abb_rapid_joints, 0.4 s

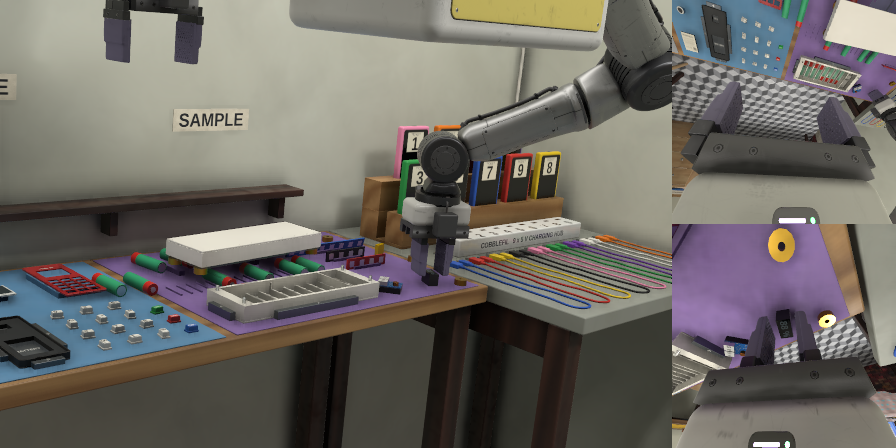R joints -3 65 -42 113 44 -64 73, 275 -388 29, 0 0 -100, -49 -87 0, 28. L joints 75 26 -79 116 80 -100 88, 420 51 333, 0 0 -100, 0 -100 0, 94. Torso joints 487. Base. Camera -563 778 405, 65 -73 -22, -73 -68 9
T_ROB_R: MoveAbsJ [-3.3,65.0,-42.3,112.9,44.2,-64.3,72.8], vmax, fine, tool0;
T_ROB_R: g_MoveTo 28.0;
T_ROB_L: MoveAbsJ [74.9,26.2,-79.2,116.5,79.6,-99.6,88.2], vmax, fine, tool0;
T_ROB_L: g_MoveTo 94.0;
Set_torso [486.6];
Set_base [0.0,0.0,0.0];

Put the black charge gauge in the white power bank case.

T_ROB_R: g_MoveTo 0.0;
Set_base [0.0,-0.3,0.0];
